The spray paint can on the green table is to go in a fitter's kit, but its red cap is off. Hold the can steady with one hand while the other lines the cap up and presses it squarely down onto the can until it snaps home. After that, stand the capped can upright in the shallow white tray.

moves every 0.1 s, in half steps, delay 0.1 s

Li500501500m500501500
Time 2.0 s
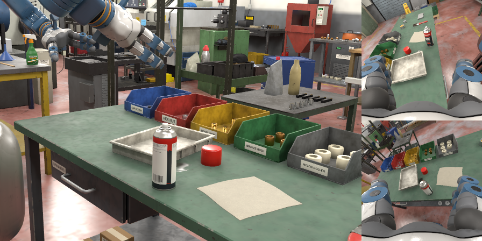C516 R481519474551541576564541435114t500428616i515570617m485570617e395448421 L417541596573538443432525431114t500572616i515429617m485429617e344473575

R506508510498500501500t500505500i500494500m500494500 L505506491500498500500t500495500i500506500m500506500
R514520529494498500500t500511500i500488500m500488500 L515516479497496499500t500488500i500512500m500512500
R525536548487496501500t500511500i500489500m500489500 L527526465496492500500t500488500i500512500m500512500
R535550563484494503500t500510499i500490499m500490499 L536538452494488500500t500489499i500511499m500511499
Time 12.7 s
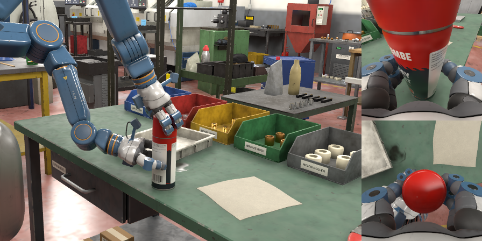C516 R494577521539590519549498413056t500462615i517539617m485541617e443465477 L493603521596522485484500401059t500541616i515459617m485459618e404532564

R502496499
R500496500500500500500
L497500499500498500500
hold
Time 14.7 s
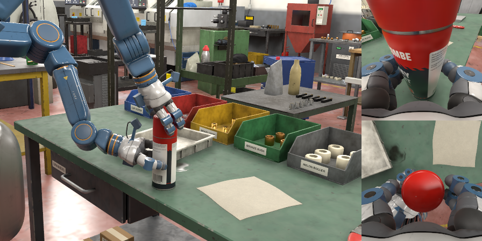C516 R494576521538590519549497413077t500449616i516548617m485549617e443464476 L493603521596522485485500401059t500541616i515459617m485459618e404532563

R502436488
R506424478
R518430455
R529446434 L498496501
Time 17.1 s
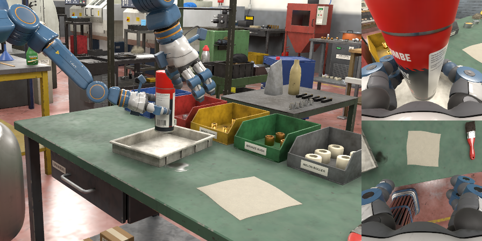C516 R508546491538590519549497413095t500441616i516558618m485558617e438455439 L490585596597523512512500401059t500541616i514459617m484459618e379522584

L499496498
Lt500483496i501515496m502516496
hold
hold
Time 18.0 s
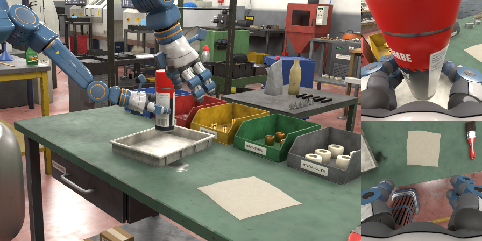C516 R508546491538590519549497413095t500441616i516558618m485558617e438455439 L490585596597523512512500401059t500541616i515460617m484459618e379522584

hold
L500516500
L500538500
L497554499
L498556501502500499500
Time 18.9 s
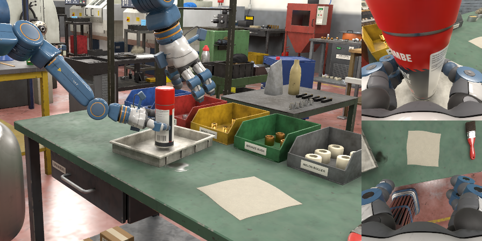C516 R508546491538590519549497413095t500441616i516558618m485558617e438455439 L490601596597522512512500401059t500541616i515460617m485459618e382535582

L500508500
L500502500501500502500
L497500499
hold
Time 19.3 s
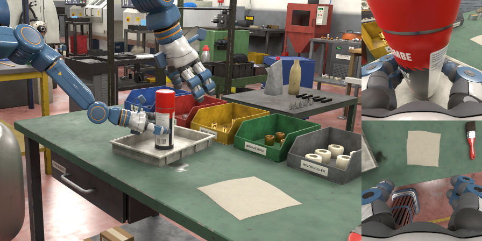C516 R508546491538590519549497413095t500441616i516558618m485558617e438455439 L490602597597523512512501401059t500541616i515460617m485459617e383536582

L499502498t500487497i500511498m501512497
L499502498t500496499i500504499m500504499
Lt500501500i500499500m499500500
Lt500501500m500499500
Lt500502500i500499500m500499500
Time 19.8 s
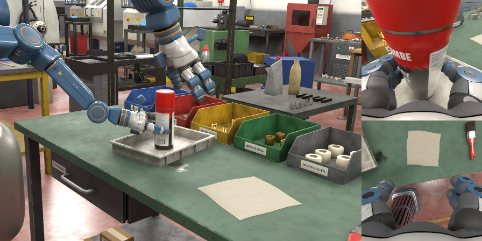C516 R508546491538590519549497413095t500441616i516558618m485558617e438455439 L490602597597523512512501401061t500542616i516458617m485458617e383536582

Lt500502500i500498500m500498500
Lt500506500i499495500m500495500
Lt500508500i499493500m500493500
Lt500506500i500495500m500496500
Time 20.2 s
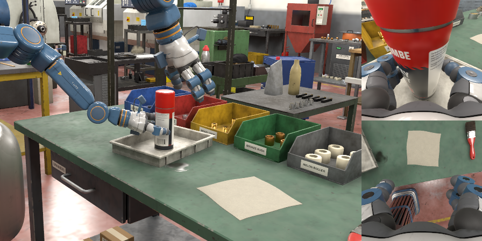C516 R508546491538590519549497413095t500441616i516558618m485558617e438455439 L490603596596523512512501401068t500546616i515455617m485455617e383536582

Lt500503500i500497500
L496496500t500502500i500497500m500498500
L475490497t500507500i500492500m500493500e476486515
L452482494t500512500i500488500m500488500
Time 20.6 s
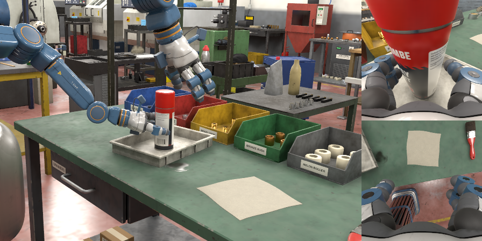C516 R508546491538590519549498413095t500441616i516558618m485558617e438455439 L489602596597523512512501401077t500551616i515451617m485451618e382536582

L430466493
L417450489
L420432490
R499498498 L432426492
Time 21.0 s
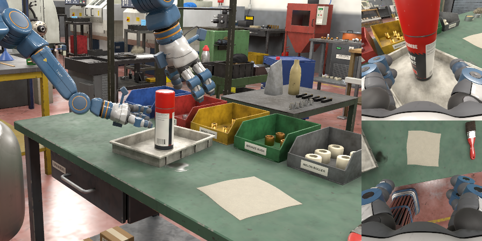C516 R508547491538590519549497413095t500441616i516558618m485558617e438454439 L474594594596523513513501401098t500561616i515440618m485441618e372525588

L449436493
L465454495
L483474496e479482502
Le490498502
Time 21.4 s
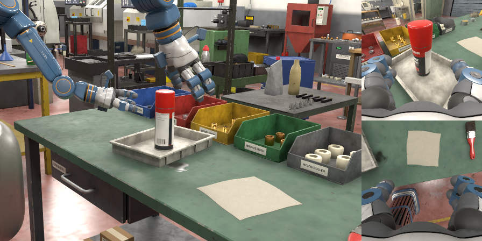C516 R508546490538590519549497413095t500441616i516558618m485558617e438454439 L463581593596523512513501401099t500562616i515440617m485440618e362510590

hold
hold
hold
hold
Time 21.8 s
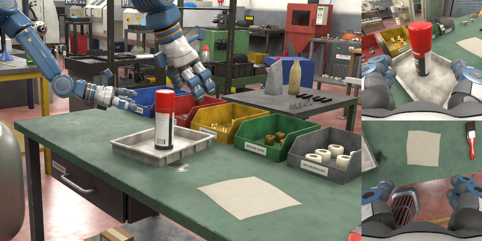C516 R508546490538590519549497413095t500441616i516558618m485558617e438454439 L463581593597523512512501401099t500562616i515440617m485440618e361509590

hold
hold
hold
hold
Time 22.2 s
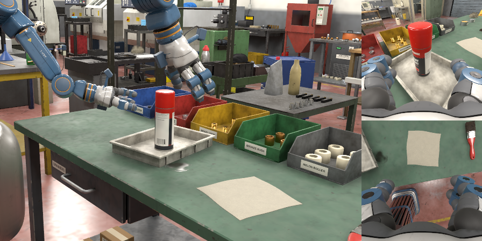C516 R508546491538590519549497413095t500441616i516558618m485558617e438454439 L463581593597523512512501401099t500562616i515440617m485440618e361509590

done
